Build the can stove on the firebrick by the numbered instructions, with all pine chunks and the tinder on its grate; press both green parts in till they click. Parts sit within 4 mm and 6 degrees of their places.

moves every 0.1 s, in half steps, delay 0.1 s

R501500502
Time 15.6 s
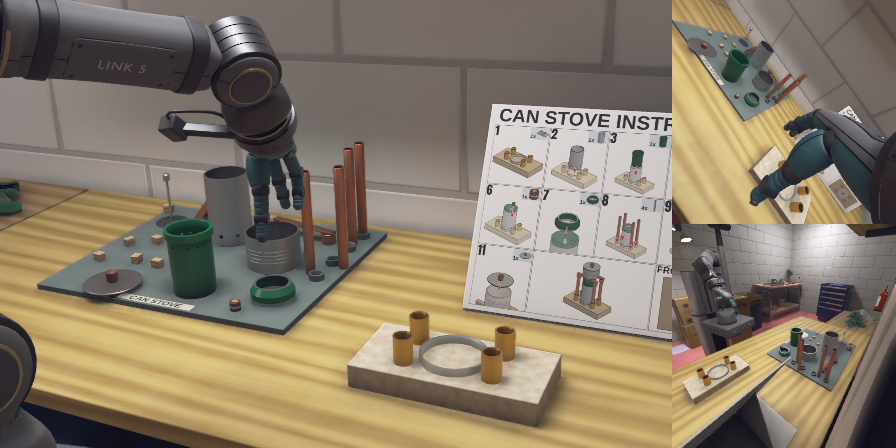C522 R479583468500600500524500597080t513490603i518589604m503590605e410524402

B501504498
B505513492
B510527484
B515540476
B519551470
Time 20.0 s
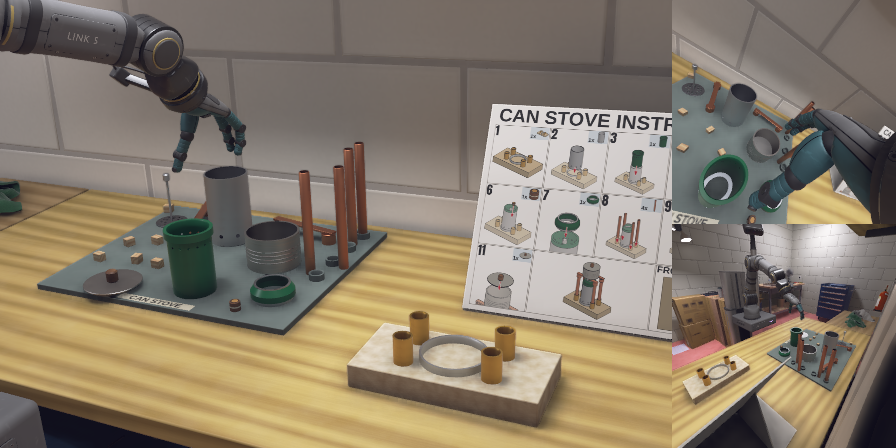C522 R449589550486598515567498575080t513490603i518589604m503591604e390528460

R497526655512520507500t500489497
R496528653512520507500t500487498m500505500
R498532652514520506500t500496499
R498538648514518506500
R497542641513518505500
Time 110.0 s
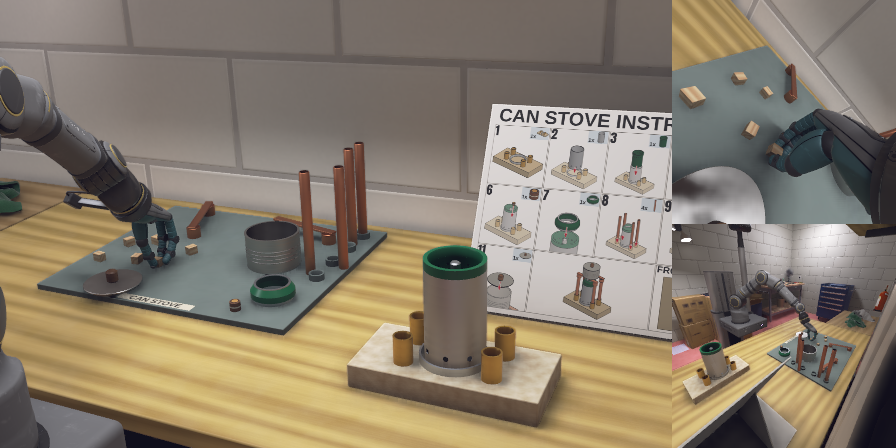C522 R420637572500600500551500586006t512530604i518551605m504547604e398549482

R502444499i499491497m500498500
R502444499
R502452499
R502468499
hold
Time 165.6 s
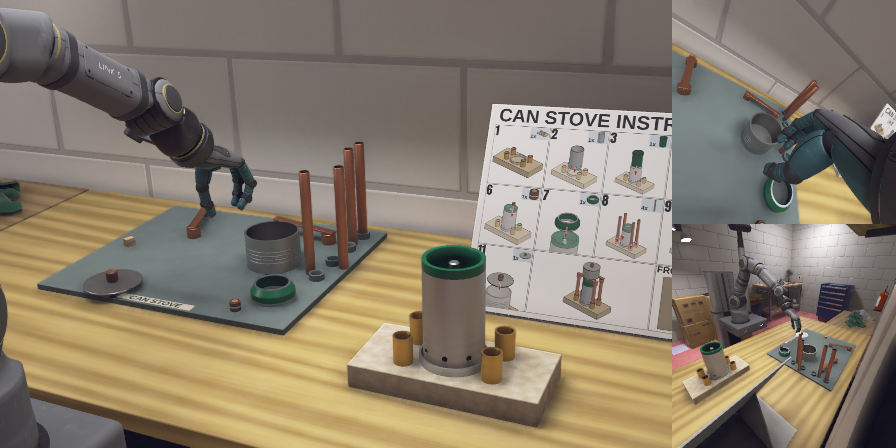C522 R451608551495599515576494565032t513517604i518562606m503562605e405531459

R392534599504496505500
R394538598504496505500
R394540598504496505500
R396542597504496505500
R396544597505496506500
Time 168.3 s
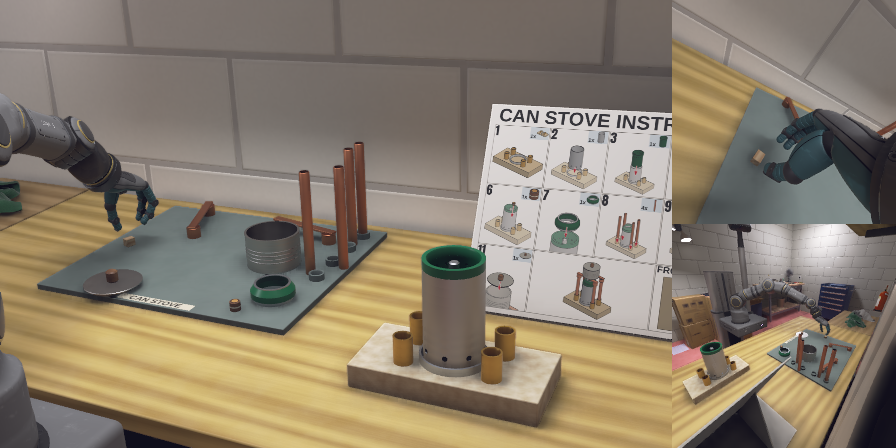C522 R405628594487597521572495569032t513517604i518562606m503562605e390562489

R493542517t500503500i500496500m500497500
R494542514503500501500t500506500i500494500m500495500
R496536511i500493500
R498524505t500504500i500493499m500495500
R499512503t499504500i500493499m500495500
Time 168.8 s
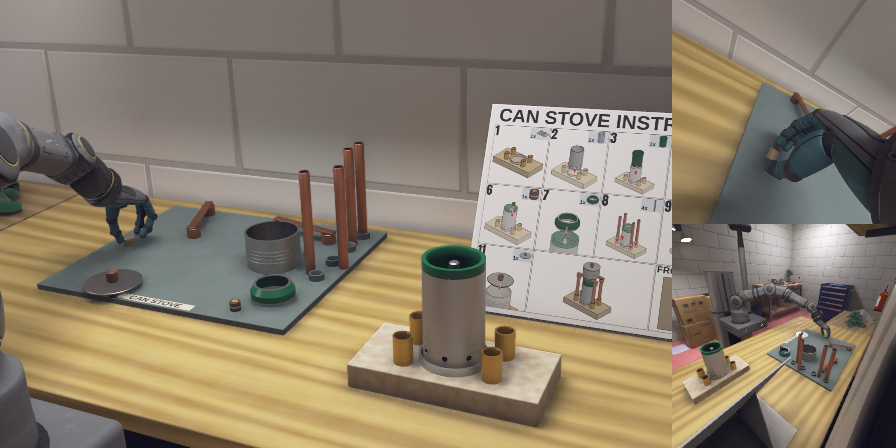C522 R404636597487597521572495569023t513522604i518556606m503558605e390569492

Ri500494500m500495500
Rt500504500m500495500
Rt500499500i500501500m500495500
Rm500495500
Rm500495500
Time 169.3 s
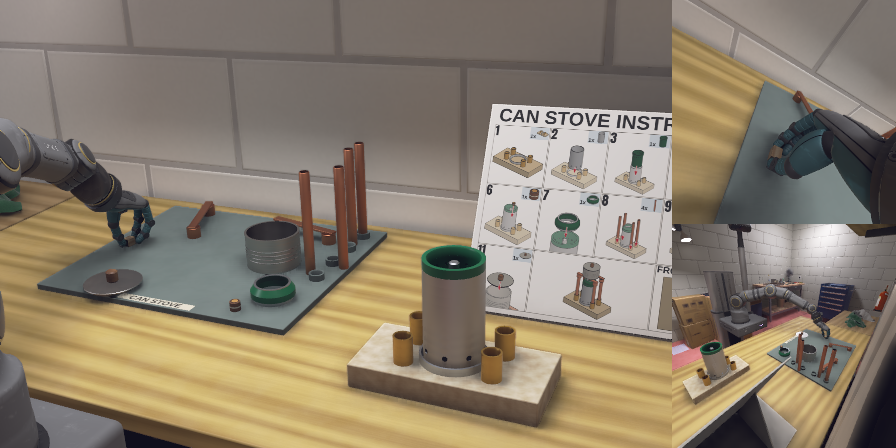C522 R403638597487597522572494569013t512525605i518551606m503551605e390571492

R502498499m500495500
R502488499m500495500
R502474499t500503500i500499500m501500500
R502456499t501507499i500495499m500500499
R502442499t501508498m500499499
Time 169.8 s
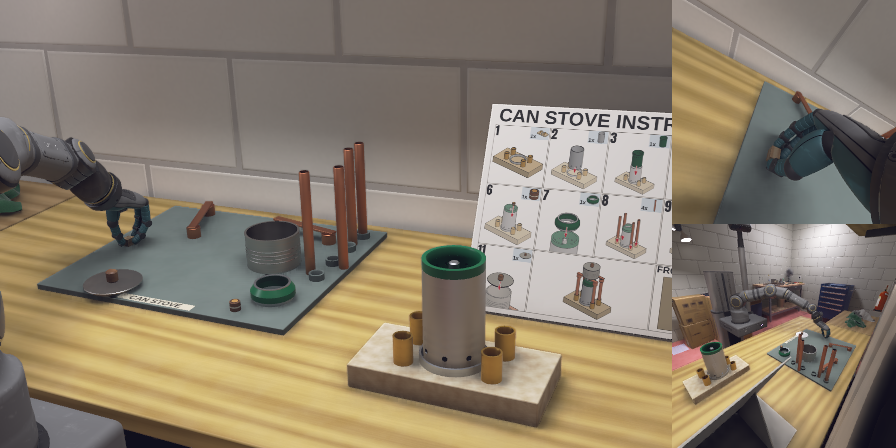C522 R403636597487597522572495569011t512524605i518552605m503544605e390570492

R502444499t501507498i499495498
R502452499i499494498
R502470499
R502482499
Rt501506499
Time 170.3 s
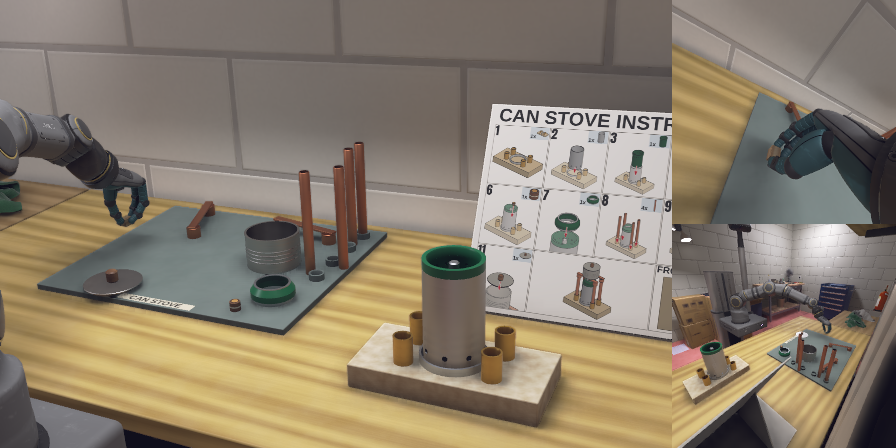C522 R403627597487597522572495569008t513527604i518551605m503543604e390566491

hold
Rt501507498
Rt501508498i500493498m500499500
R503498496
R515490486499500498500
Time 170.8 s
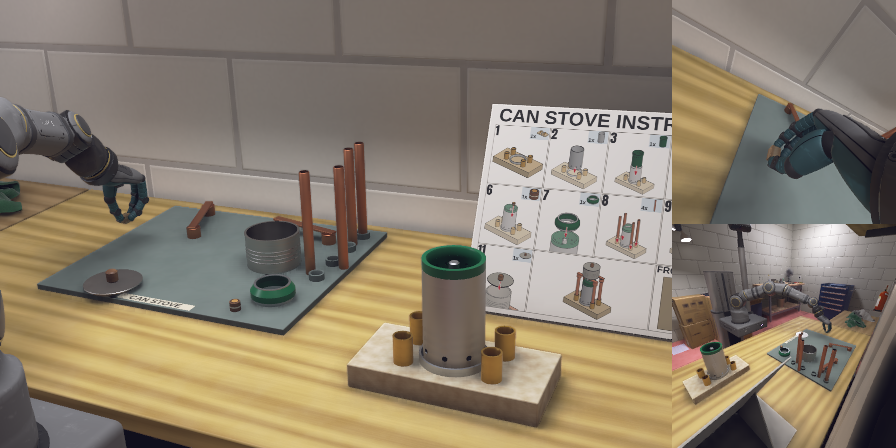C522 R403626597487597522572495569007t512527604i518551605m503543604e390566491

R532480474499504498500i499492498
R561470451496506497500t501508498
R584466430496510497500
R601464415496512497500m500499499
R612466406496514497500t502509497i499491497
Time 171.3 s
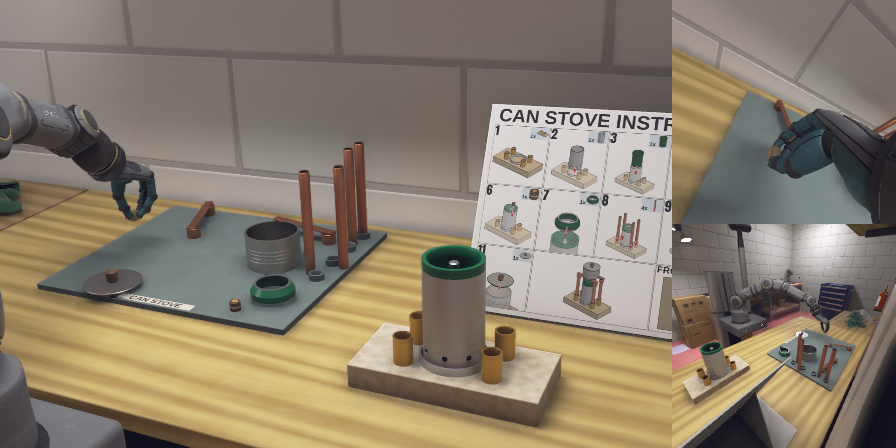C522 R410623592488597521573494568007t512527604i518551606m503543604e391558487

R615468402496514497500t502510497
R618468400494514496500t502511497i500490497m500499500
R617468401494514496500
R617468401494514496500
R617470401494516496500
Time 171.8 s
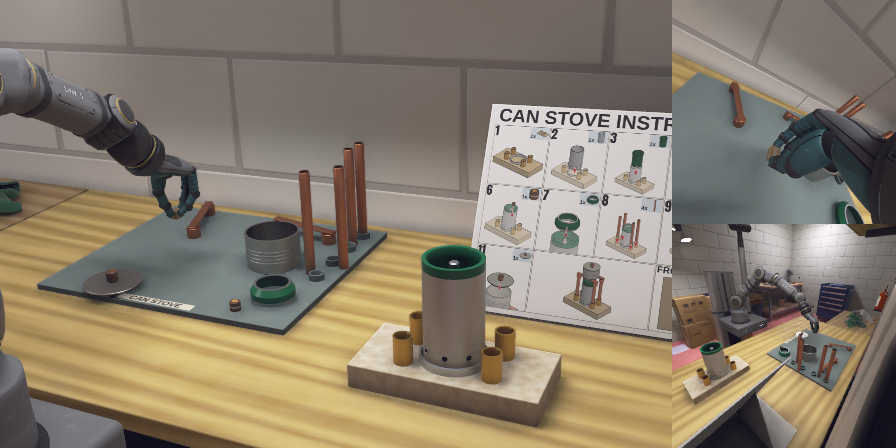C522 R432617574492598520579494561006t512528604i519551606m503542604e395543477

R616470400494516496500
R618470399494516496500
R616470400494516496500
R616470400496516495500t503510497i498489496
R613470399496516495500
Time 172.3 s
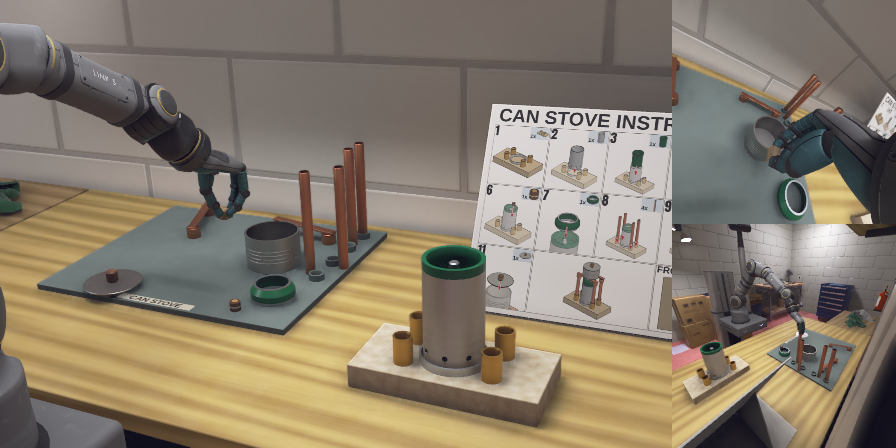C522 R455611554496599517585494553006t512528604i519551606m503542604e402535467

R612470397494516496500
R612468397494518496500
R611466395494518496500
R609464394494518496500
R608464392494518496500
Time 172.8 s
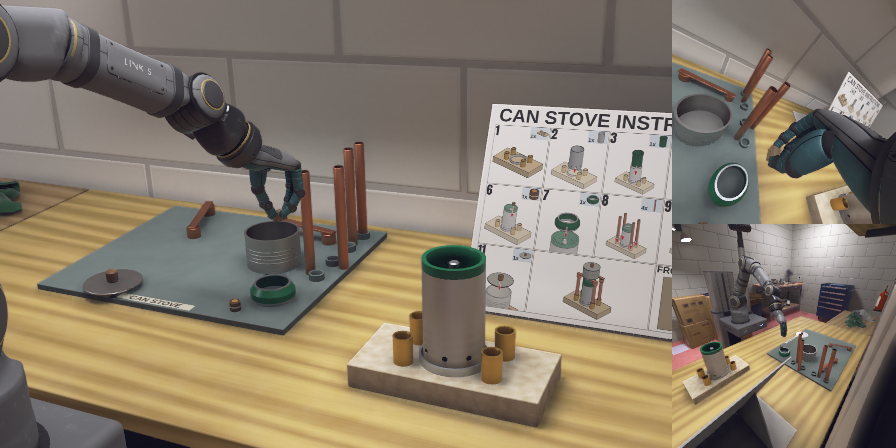C522 R476605535501599514590493543006t512528604i518551606m503541604e408530459

R605462391494518496500
R603462392494520496500
R603462390494520496500
R601466387494520496500
R600470385494520496500
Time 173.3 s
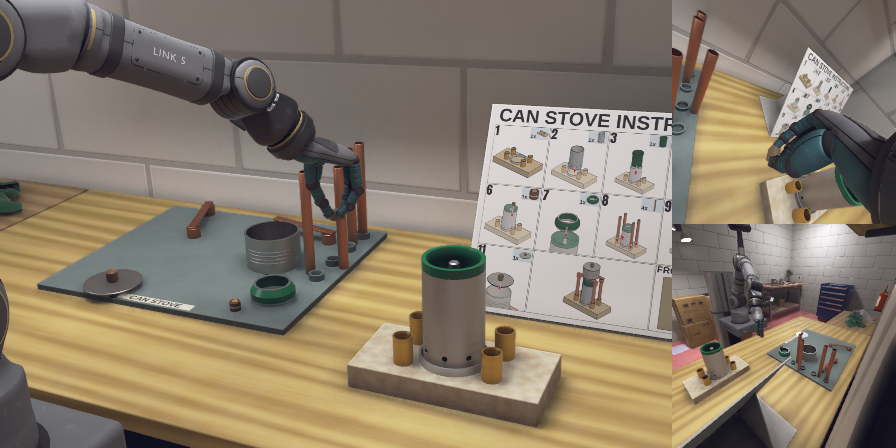C522 R497598514504599510595493532006t512528604i518551606m503541604e412528452

R598474381494520496500
R595478380492520497500
R595484380492520497500
R592492382492520497500
R582504394495518498500
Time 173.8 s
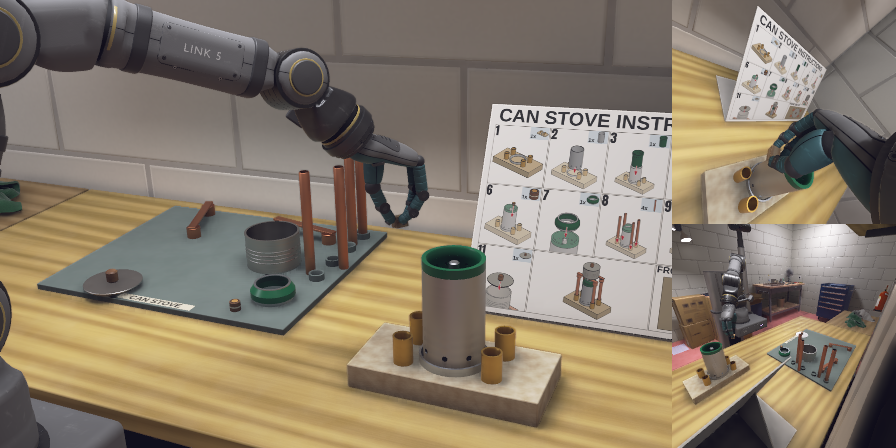C522 R516593491507600504598492520006t512528604i518551606m503541604e418529450

R566518412496514497500
R544532443496510497500
R523540469
R508534489
hold
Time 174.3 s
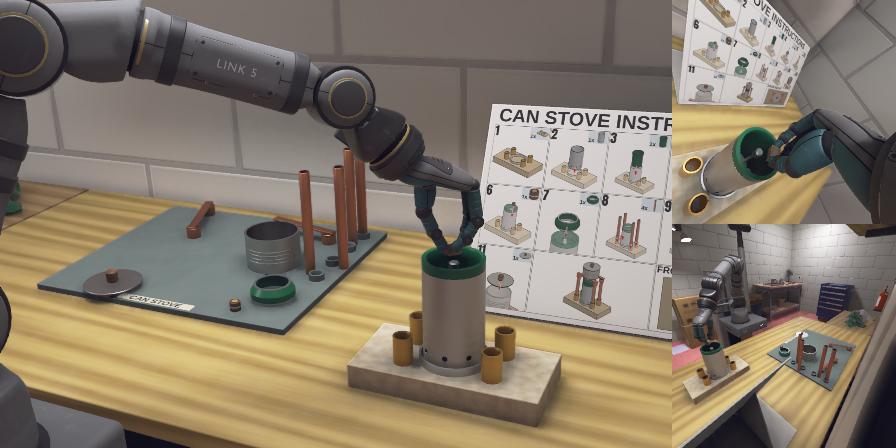C522 R528596475509600501599491511006t512528604i518551606m503541604e425531450

hold
Rm500501501
hold
hold
hold
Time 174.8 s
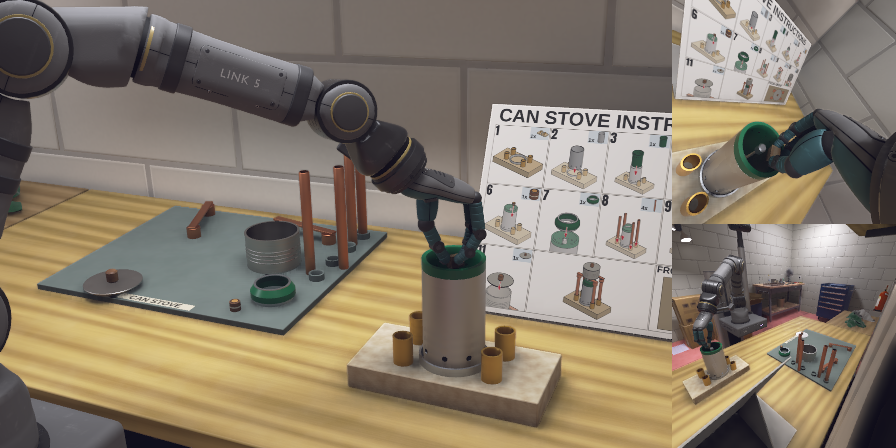C522 R528599475509600500599491510006t512528604i518551606m503542605e425532451

hold
hold
R499500503
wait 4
Rt501505499i500494498
R500498500t501500500i500499500
R500496500t500499500i500501500m500501500
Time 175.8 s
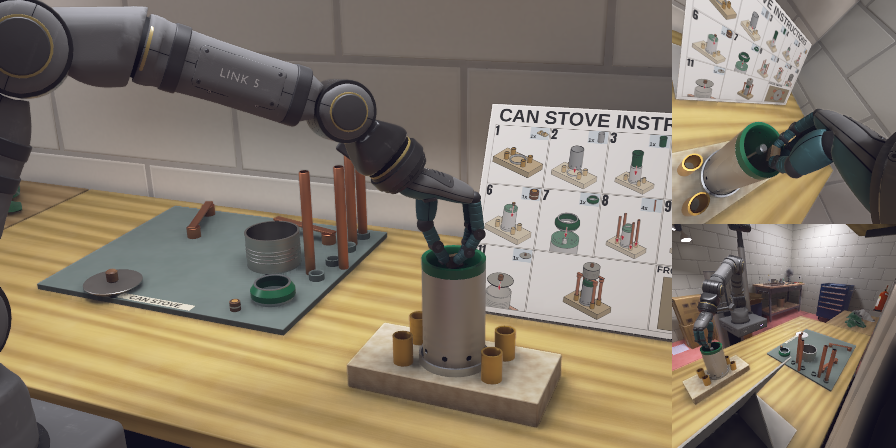C522 R528599475509600500599491510006t512527604i518551606m503542605e425532451

R500492500t500499500i500502500m500502500
R500478500t500498500i500502500m500503500
R497466504500498500500t500498500i500503500m500504500
R481460516501486502500t500495499i500504499m500511500
R460464533501474502500t500499500i500499499m500508500
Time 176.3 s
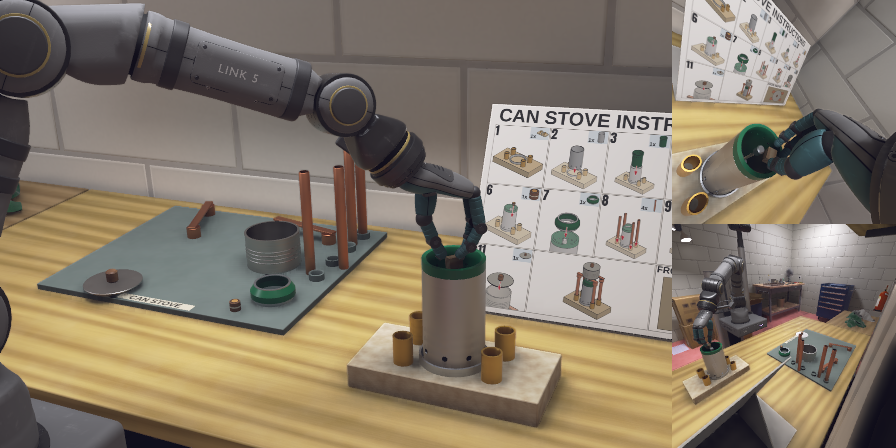C522 R528596475509600500599491511012t512525605i518554606m503545605e424531450

R439476547501460502500t500495500i500504499m500511500
R426486558499454503500t501495501i500505500m500509501
R420498563499450503500t501496500
R419506566499450503500
R419516566499448503500m500501500
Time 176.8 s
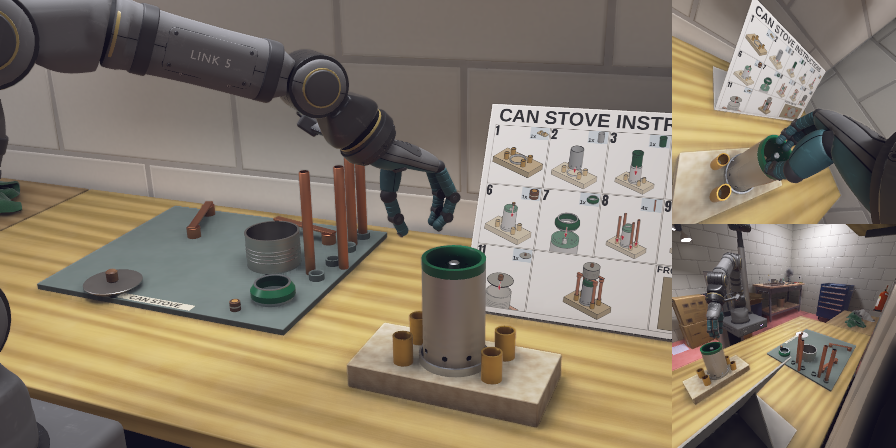C522 R517592483508600502594492533028t513519605i518560605m503560605e419528444

R420522563499448503500
R421530562499448503500
R423534562499450503500
R423540562499450503500
R424540563497450504500
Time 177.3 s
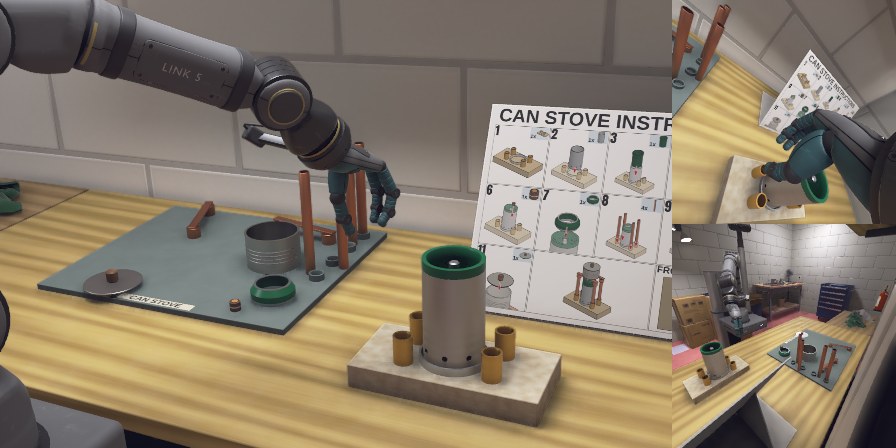C522 R501596495505600504577494563029t513518604i518560605m503561605e415526440

R423540562497448504500
R423538562497448504500
R424538563499448503500
R424538563499448503500
R426540563498450501500
